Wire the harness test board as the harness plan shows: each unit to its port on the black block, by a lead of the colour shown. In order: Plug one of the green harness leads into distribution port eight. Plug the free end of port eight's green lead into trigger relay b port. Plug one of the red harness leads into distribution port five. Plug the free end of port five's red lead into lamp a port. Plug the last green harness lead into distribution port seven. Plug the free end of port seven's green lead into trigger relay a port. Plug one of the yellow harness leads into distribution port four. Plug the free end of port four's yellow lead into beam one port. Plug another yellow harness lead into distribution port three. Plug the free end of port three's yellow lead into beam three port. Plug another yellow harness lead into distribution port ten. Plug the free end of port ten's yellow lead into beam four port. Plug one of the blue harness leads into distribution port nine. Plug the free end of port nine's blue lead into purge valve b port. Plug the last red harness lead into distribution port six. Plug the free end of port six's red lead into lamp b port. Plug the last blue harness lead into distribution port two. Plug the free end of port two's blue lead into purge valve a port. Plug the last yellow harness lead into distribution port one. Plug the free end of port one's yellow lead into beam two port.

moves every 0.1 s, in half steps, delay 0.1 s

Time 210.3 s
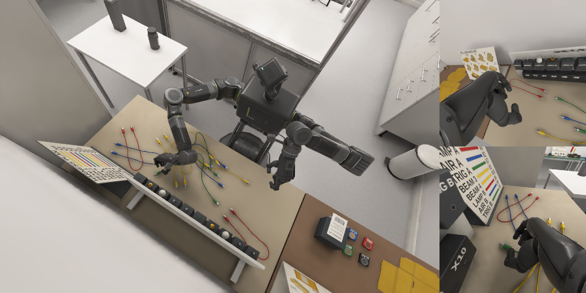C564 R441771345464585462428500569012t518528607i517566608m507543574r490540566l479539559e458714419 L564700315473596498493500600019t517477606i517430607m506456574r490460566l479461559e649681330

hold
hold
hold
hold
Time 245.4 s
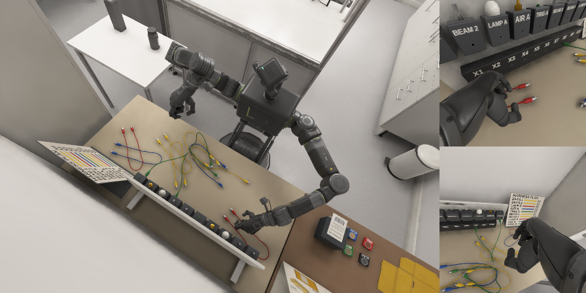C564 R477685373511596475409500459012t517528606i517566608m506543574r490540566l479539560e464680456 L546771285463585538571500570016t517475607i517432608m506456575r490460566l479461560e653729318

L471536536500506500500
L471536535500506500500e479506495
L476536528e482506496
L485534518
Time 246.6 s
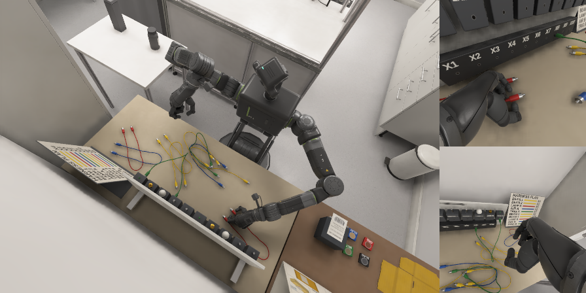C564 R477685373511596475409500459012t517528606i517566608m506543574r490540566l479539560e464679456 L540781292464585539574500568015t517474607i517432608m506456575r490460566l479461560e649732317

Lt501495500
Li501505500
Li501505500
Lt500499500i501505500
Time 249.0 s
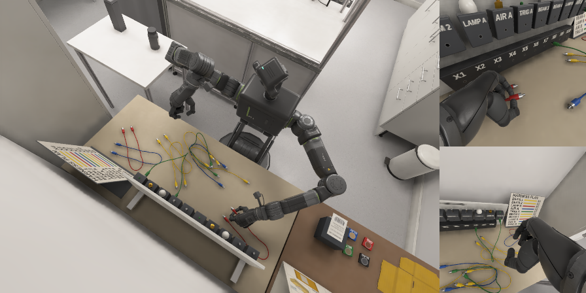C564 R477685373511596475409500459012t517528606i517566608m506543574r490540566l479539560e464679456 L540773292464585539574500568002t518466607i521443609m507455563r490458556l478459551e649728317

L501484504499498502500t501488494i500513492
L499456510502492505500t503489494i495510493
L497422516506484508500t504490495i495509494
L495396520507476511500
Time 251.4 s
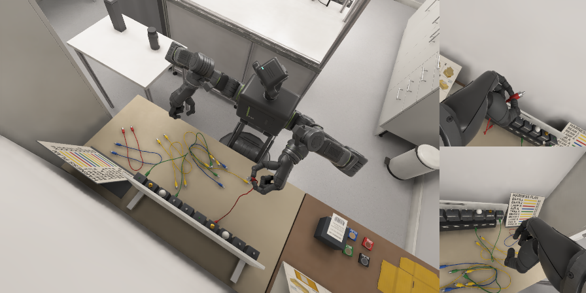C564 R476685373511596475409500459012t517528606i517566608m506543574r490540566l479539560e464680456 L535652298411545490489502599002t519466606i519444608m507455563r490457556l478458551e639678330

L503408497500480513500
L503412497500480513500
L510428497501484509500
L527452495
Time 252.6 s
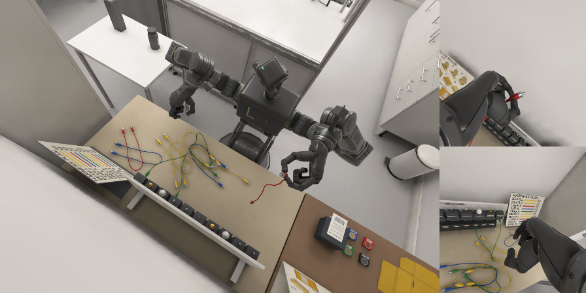C564 R476685373511596475409500459012t517528606i517566608m506543574r490540566l479539560e464680456 L552631293410538478476500597002t519466606i518444608m507455563r490457556l478458551e643672335

L549504494
L549506494
L549510494
L547514493
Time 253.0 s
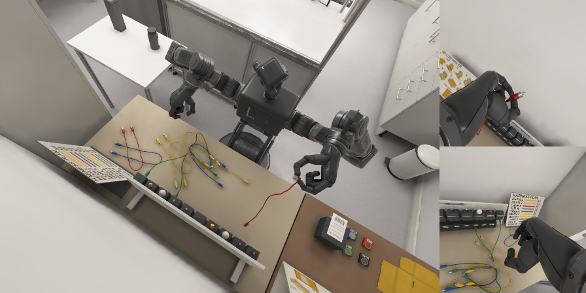C564 R477685373511596475409500459012t517528606i517566608m506543574r490540566l479539560e464680456 L561633292410538478476500597002t519466606i518444608m507455563r490457556l478458551e650675335

L530524500501498498500
L494540511501494496500
L462556523503492492500
L448564529505490491500
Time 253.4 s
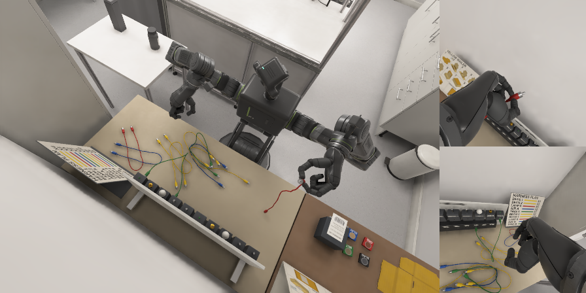C564 R477685373511596475409500459012t517528606i517566608m506543574r490540566l479539560e464680456 L562640292412540475473500596002t519466606i518444608m507455563r490457556l478458551e653678334

L447564532505490491500
L447564530505488491500
L447566530505488491500t500492496i502510493e471490498
L450566529505488491500e468488500
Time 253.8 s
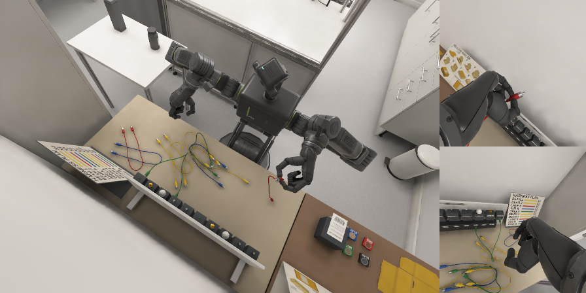C564 R477685373511596475409500459012t517528606i517566608m506543574r490540566l479539560e464680456 L552653298416545470466498594002t519466606i518444608m507455563r490457556l478458551e648677333

L451570532507488492500e462488500
L450576534508486490500e454488497
L450584536510484489500e446488498
L449590537510482489500
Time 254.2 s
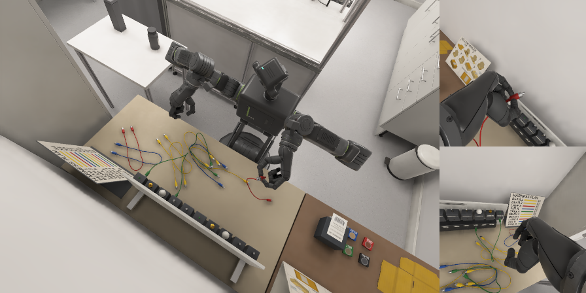C564 R477685373511596475409500459012t517528606i517566608m506543574r490540566l479539560e464679456 L542668303422552465458496590002t519466606i518444608m507455563r490457556l478458551e640674332

L448598539511480487500
L449598537511480487500
L450602534513480486500
L452604530515478486500
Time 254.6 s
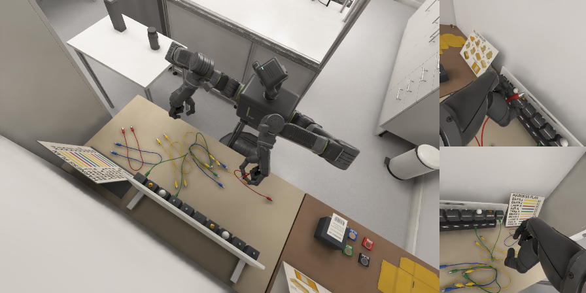C564 R476685373511596475409500459012t517528606i517566608m506543574r490540566l479539560e464680456 L532688310431561460445494584002t519466606i518444608m507455563r490457556l478458551e625673332

L452604524517478487500e411498512
L451606519517476489500e411496520
L453604513517476489500t500491496i503511492e412508516
L457608508517478489500t500489495i503513491
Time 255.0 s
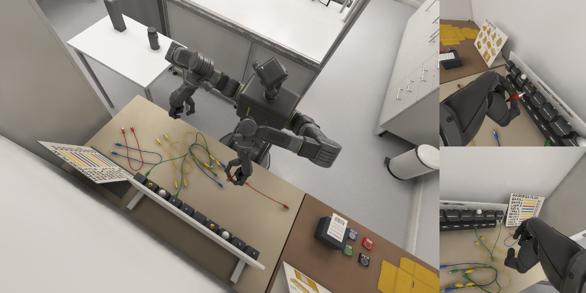C564 R476685373511596475409500459012t517528606i517566608m506543574r490540566l479539560e464679456 L523708313443570457433490573002t518466606i518444608m507455563r490457556l478458551e608674335

L461610502516480491500t499492497i502510493
L466614495513480492500
L474612491513482494500
L479614487513484494500
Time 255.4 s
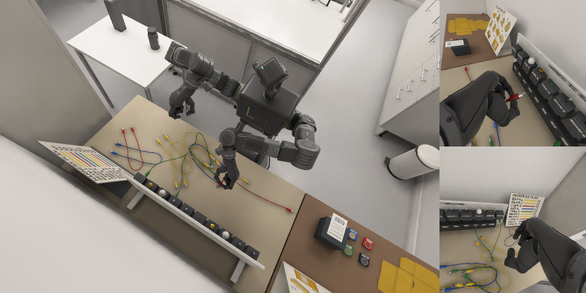C564 R476685373511596475409500459012t517528606i517566608m506543574r490540566l479539560e464679456 L516730313453577457423488563002t517466607i518444608m507455563r490457556l478458551e594683334

L482616483512486496500
L484616478512486496500
L483614475512486496500
L481610468512486496500t501491496i503511493
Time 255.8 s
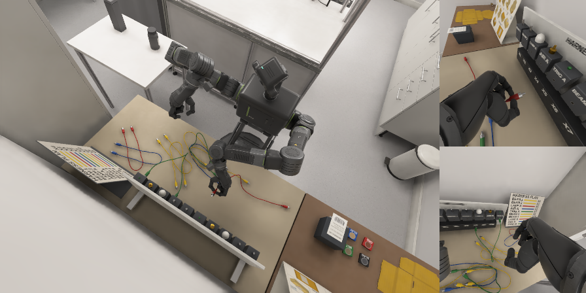C564 R476685373511596475409500459012t517528606i517566608m506543574r490540566l479539560e464679456 L513753309460582460417486554002t517467607i518444608m507455563r490457556l478458551e585696331

L473598457510490497500e461590495
L465574441504492499500t501488494i500513491e463600498
L465550437503496499500t503485491i495512491e465594505
L468526445500498500500t504483490i496514490e468568512
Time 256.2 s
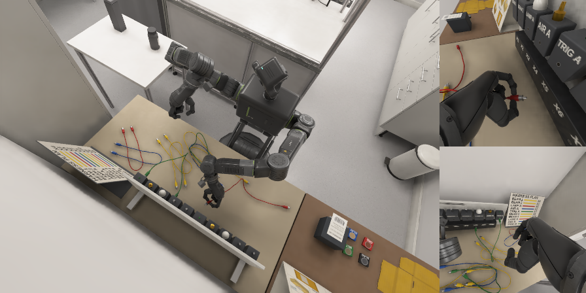C564 R476685373511596475409500459012t517528606i517566608m506543574r490540566l479539560e464680456 L506769299464585461413485548002t516466607i522444608m507455563r490457556l478458551e578714331

L479508463t505482490i501517488e479542512
L489500482499500502500t504481489i503519485e489526507
L498496493e495514502
Lt503485492i504516488
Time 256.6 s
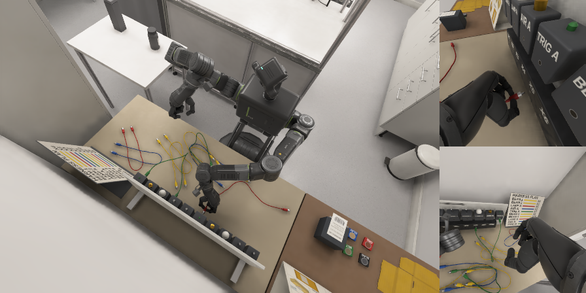C564 R476685373511596475409500459012t517528606i517566608m506543574r490540566l479539560e464679456 L503771294464585462413485547002t517466606i519444608m507455563r490457556l478458551e575720333

Lt502490495i502512491m500499499r500499499l500499499
Lt502492497i502510493l500499500
hold
hold
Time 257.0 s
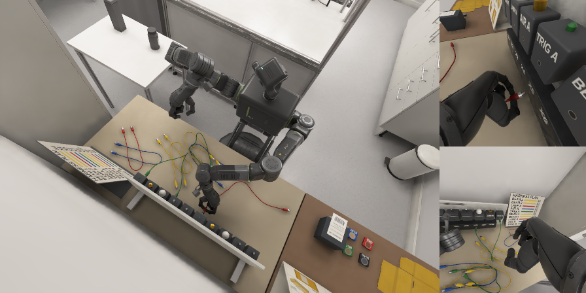C564 R476685373511596475409500459012t517528606i517566608m506543574r490540566l479539560e464680456 L503771294464585461413485548003t518466607i519444608m507454562r490457555l478458550e575720333

hold
L504496499
hold
L504496499
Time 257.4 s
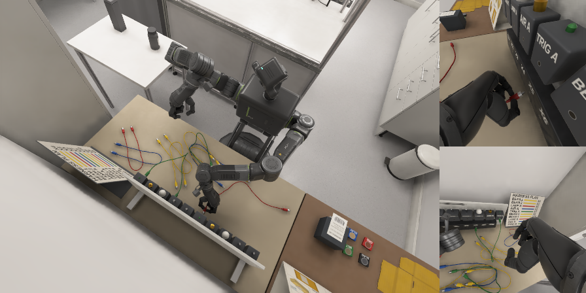C564 R476685373511596475409500459012t517528606i517566608m506543574r490540566l479539560e464680456 L503771294464585461413485548003t518467607i518444608m507454562r490457555l478457550e575720332

hold
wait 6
L504500501505508498500e503508497
L504502499508514494500e509516492
L506502500511518493500
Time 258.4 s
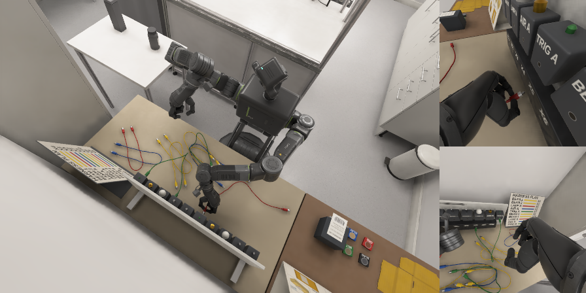C564 R476685373511596475409500459012t517528606i517566608m506543574r490540566l479539560e464679456 L503771294464586464415485550003t518467607i519444608m507454562r490457555l478457550e576721332

L504502499509518492500
L502500501506512496500
hold
L504498501
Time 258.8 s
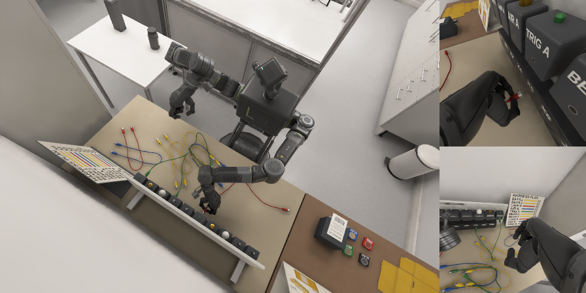C564 R476685373511596475409500459012t517528606i517566608m506543574r490540566l479539560e464680456 L504772294464589472419486557003t518467607i519444608m507454562r490457555l478457550e578721331

hold
hold
L499498496
L496498492
L495498490
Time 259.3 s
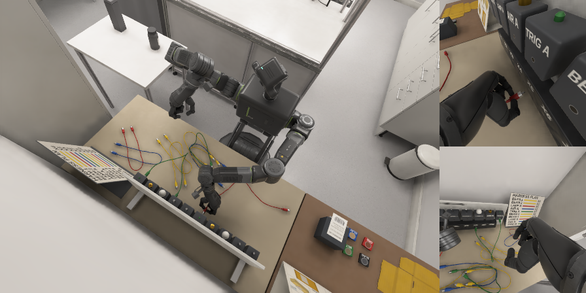C564 R476685373511596475409500459012t517528606i517566608m506543574r490540566l479539560e464680456 L503772293464589472419485557003t518467607i519444608m507454562r490457555l478457550e577721331

L495498490
L497498490
L497496490
L497492490
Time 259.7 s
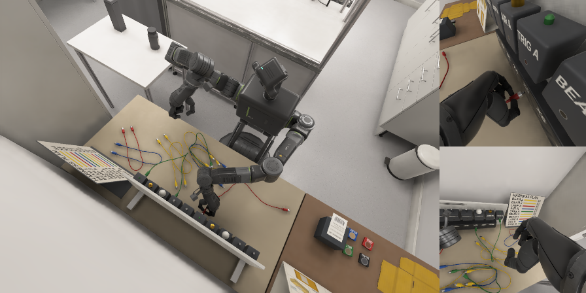C564 R476685373511596475409500459012t517528606i517566608m506543574r490540566l479539560e464680456 L502772291464589472419485557003t518467607i519444608m507454562r490457555l478457550e576722332

L497490490500500500500
L498490493t501490495i503512491m500501501r500500501l501501500
Lt501488494i503514490
Lt502486493i504516489
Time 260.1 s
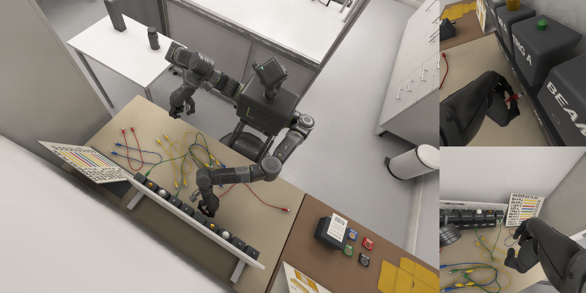C564 R476685373511596475409500459012t517528606i517566608m506543574r490540566l479539560e464680456 L502771290465589472419486557002t517466607i518444608m507455562r490457556l478458550e575721333

Lt502484492i504517487
Lt503482490i505519485
L499494496t503481490
L496494492
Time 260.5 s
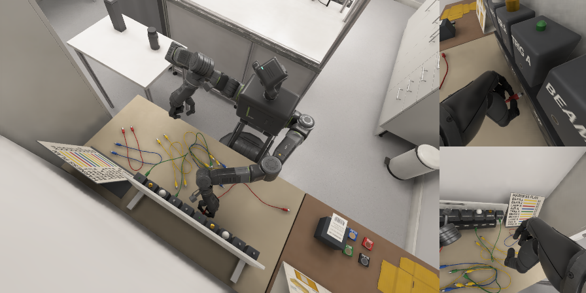C564 R476685373511596475409500459012t517528606i517566608m506543574r490540566l479539560e464680456 L502771290465589472419486557002t517466607i518444608m507455563r490457556l478458551e575721333

L493492489
L492492487
L492492487
L492492487
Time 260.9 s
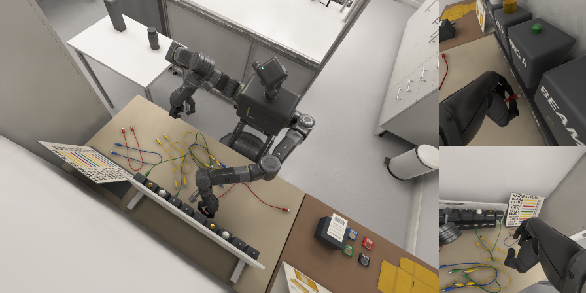C564 R477685373511596475409500459012t517528606i517566608m506543574r490540566l479539560e464680456 L501771289465589472419486557002t516466606i518443609m507455563r490457556l478458551e573722334

L493494489
hold
hold
hold
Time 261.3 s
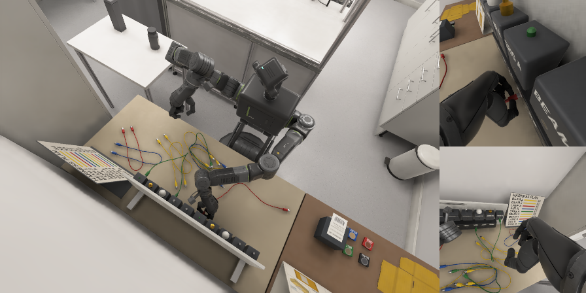C564 R477685373511596475409500459012t517528606i517566608m506543574r490540566l479539560e464680456 L500770288465589472419486556002t515466606i518443609m507455563r490457556l478458551e572722335

L498496495t504486493i504516489
L501496498t501495498i501506497
L503496499t500501500i500499500
L504498501t500502500
L506500502t500503501i500498500
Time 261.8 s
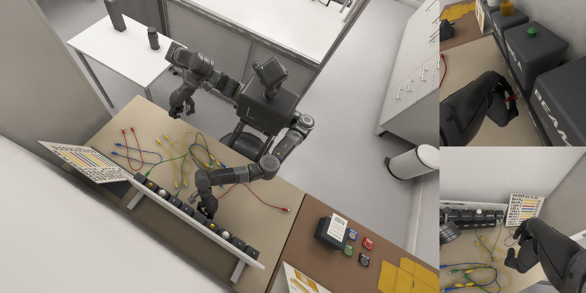C564 R476685373511596475409500459012t517528606i517566608m506543574r490540566l479539560e464680456 L500770288464589472419486557004t515467606i518442609m507455563r490457556l478458551e573721334

L507496504t500503501i500498500
L515476518500502500500t500506501i499493500m500500502r500501501l500501501
L524454534501506498500t501507501i499492499m500501506r500500503l501503503
L538436555501510498500t502503499i499495499m500502507r500501504l500501504
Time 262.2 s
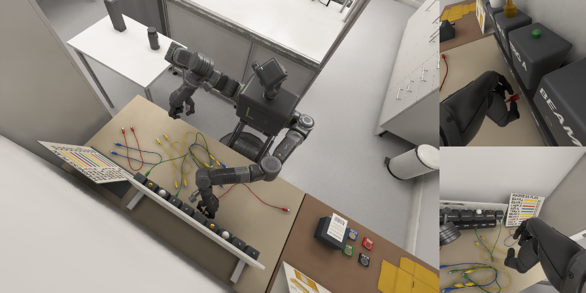C564 R476685373511596475409500459012t517528606i517566608m506543574r490540566l479539560e464680456 L502767291464589472420486558013t515473607i518436608m507456565r490457557l478460552e576719332

L548430569501516496500t502499499m500501507r500501503l500501503
L559424575501520496500m500500506r500503504l500500506e564434469
L565420569502526494500r500502504e571412478
L573414553501532492500e580406483
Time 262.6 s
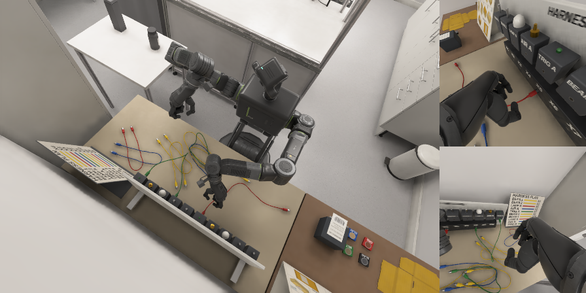C564 R476685373511596475409500459012t517528606i517566608m506543574r490540566l479539560e464680456 L512754304463590477427488567012t517472606i517434608m507457573r490460563l478461558e589707326

Re499500502 L579410534499536489500r500500502e590404491
L580408515499540489500r500500502e596418493
L579408504499540489500r500500502
L577406497499542489500
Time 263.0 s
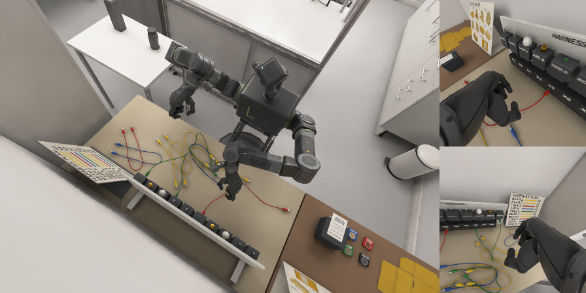C564 R476685373511596475409500459012t517528606i517566608m506543574r490540566l479539560e464680456 L526737309464592485445492583012t517472606i517434608m507457574r490460565l478461559e607691324

L576406494498542489500
L578408495498542489500
L579408498497540490500
L583412503497538490500
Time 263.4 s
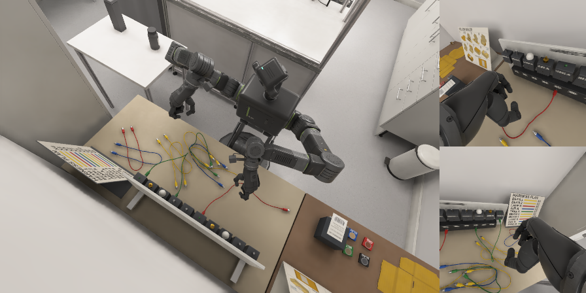C564 R476685373511596475409500459012t517528606i517566608m506543574r490540566l479539560e464680456 L541720308468594493470497595012t517472606i517434608m507457574r490460566l478461559e626686324

L588416509496534492500
L593424517498530493500
L591432525499522496500
L576448524499516496500
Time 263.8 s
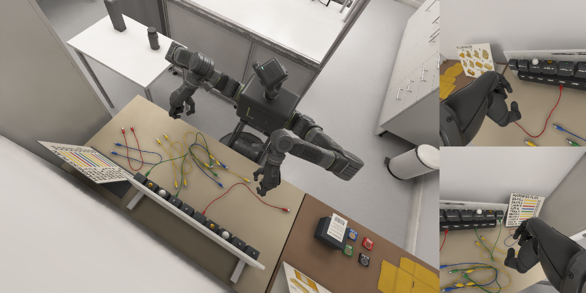C564 R477685373511596475409500459012t517528606i517566608m506543574r490540566l479539560e464680456 L558705311471596497489499599012t517472606i517434608m507457574r490460566l478461559e643684326

L556464521499510497500
L533482514
L516490508
hold
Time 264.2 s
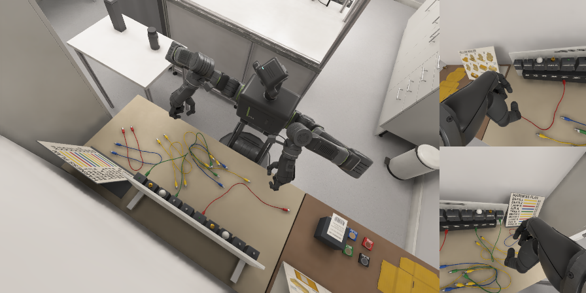C564 R477685373511596475409500459012t517528606i517566608m506543574r490540566l479539560e464680456 L565701314472596498494500600012t517472606i517434608m507457574r490460566l478461559e650684328

hold
hold
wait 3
L499500502
hold
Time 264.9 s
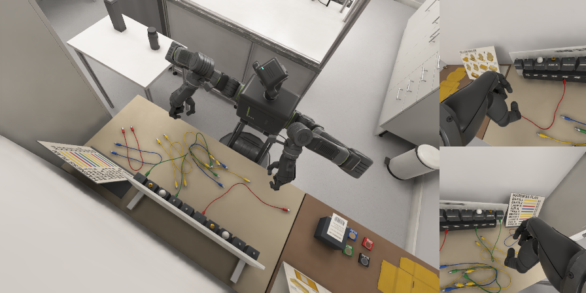C564 R477685373511596475409500459012t517528606i517566608m506543574r490540566l479539560e464680456 L565701314472596498493500600012t517472606i517434608m507457574r490460566l478461559e650684328

hold
hold
hold
B500506500
B500515500
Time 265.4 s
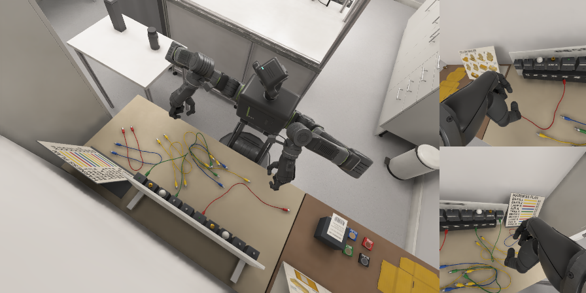C564 R477685373512596475409500459012t517528606i517566608m506543574r490540566l479539560e464680456 L565701314472596498493500600012t517472606i517434608m507457574r490460566l478461559e650684328

L506498500 B501527499
B501538499
B502548499
B502555499
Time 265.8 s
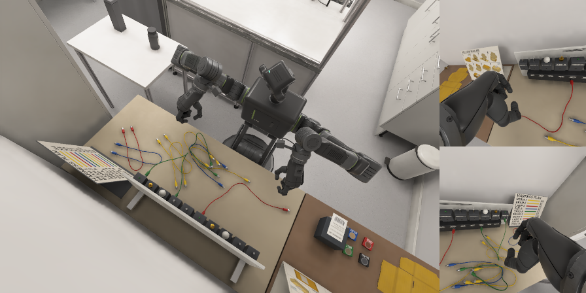C564 R489685365511596475409500459012t517528606i517566608m506543574r490540566l479539560e476679448 L577701306472596498494500600012t517472606i517434608m507457574r490460566l478461559e663685320

B502562498
B502566498
B502569498
B502570498
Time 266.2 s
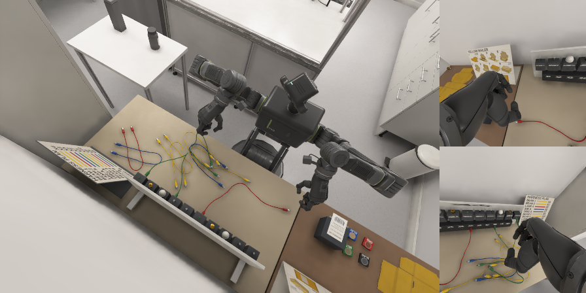C564 R511685352511596475408500460012t517528606i517566608m506543574r490540566l479539560e499679435 L599701292472596498494500600012t517472606i517434608m507457574r490460566l478461559e684684305

B502567498
B502564498
B502559499
B502551499
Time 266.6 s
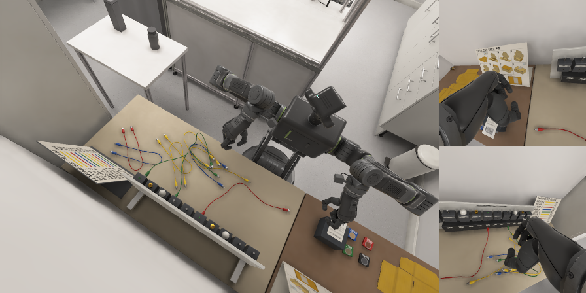C564 R533685337511596475408500460012t517528606i517566608m506543574r490540566l479539560e521680421 L621701277472596499495500600012t517472606i517434608m507457574r490460566l478461559e705684290

B502543499
B501532499
B500521499
B500509500
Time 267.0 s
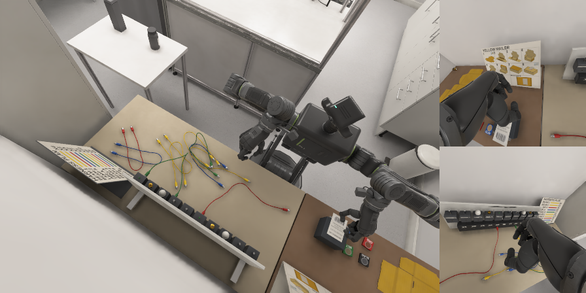C564 R545685329511596475408500460012t517528606i517566608m506543574r490540566l479539560e532680413 L633701269471596499495500600012t517472606i517434608m507457574r490460566l478461559e716684282

hold
hold
hold
hold
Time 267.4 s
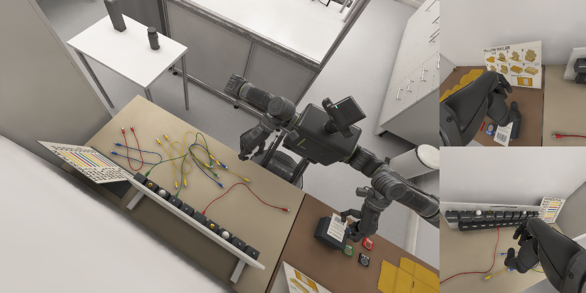C564 R544685330511596475408500460012t517528606i517566608m506543574r490540566l479539560e533680413 L632701270472596499495500600012t517472606i517434608m507457574r490460566l478461559e717684282

hold
hold
hold
hold
